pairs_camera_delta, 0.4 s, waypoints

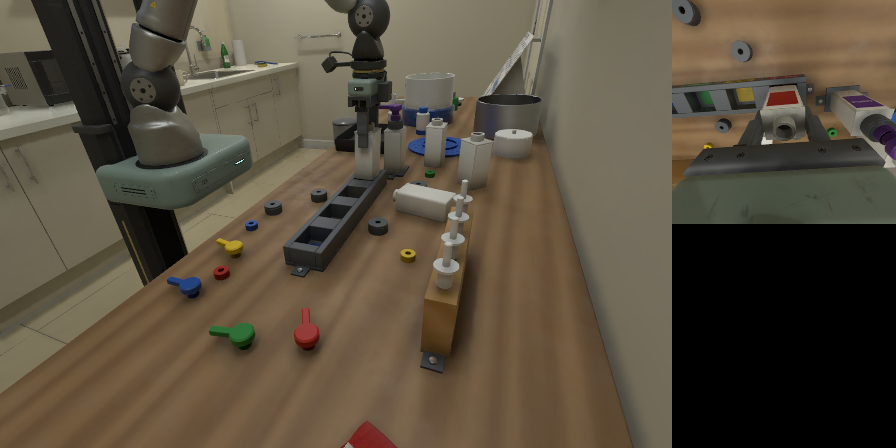R 69 -183 745, 4 88 48, 39 -45 80, 52. Base. Camera 330, -7 -87 -49

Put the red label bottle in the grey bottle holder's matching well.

position x=-2 y=+26 z=+10 rotation rx=+0.8 ry=+1.3 rz=-1.4 grip=-5 | base forward=+0 left=+0 turn_left=+0.0
